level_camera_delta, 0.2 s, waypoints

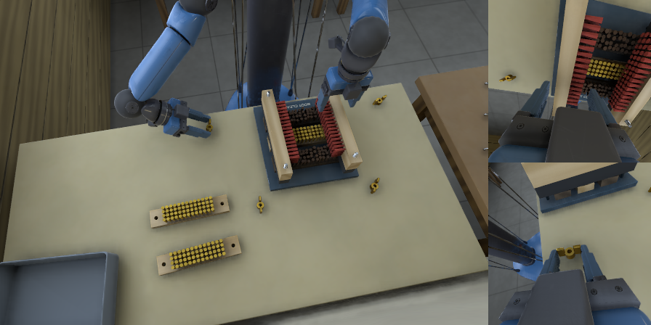R -129 759 438, 79 62 5, 5 1 -100, 44. L 239 651 445, 0 100 0, -99 0 -16, 75. Base. Camera 789, -1 92 39, 100 1 0

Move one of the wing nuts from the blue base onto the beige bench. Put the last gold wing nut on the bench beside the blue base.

R500502500499499500490 L500500500500500500500 B500500500
